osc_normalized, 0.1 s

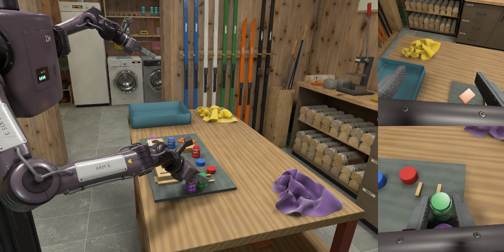R 605 4 914, 72 33 -61, 42 -91 0, 35. L 392 490 1290, 79 33 -51, 37 -93 -3, 110. Base. Camera 505 -786 1414, 6 93 -36, 100 -6 1

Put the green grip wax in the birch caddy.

[0.001, 0.001, 0.004, 0.000, 0.000, 0.000, 1.00, 0.000, 0.000, 0.000, 0.000, 0.000, 0.000, -1.00, 0.000, 0.000, 0.000]
